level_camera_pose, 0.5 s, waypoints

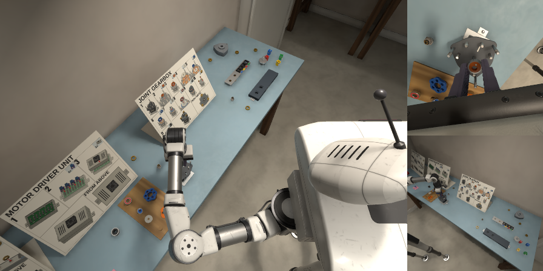R -105 995 479, 0 100 1, 100 0 8, 23. Base. Camera 1968, -1 85 53, 100 1 0
R474749370500600501600500508023 B500500500

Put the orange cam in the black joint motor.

R474751370500600503600500505015
